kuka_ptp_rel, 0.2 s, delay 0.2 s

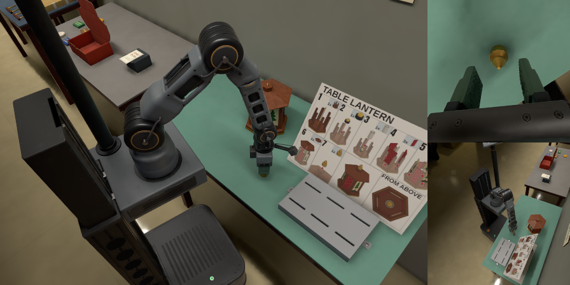R joints 18 44 122 0 14 -167, 400 -112 842, 0 0 -100, -53 -85 0, 53. Torso joints 585. Base. Camera -14 -669 1754, 26 62 -74, 86 -49 -11

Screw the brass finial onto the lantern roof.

PTP_REL {A1 0.03, A2 0.61, A3 -0.32, A4 0.00, A5 -0.28, A6 -0.03}
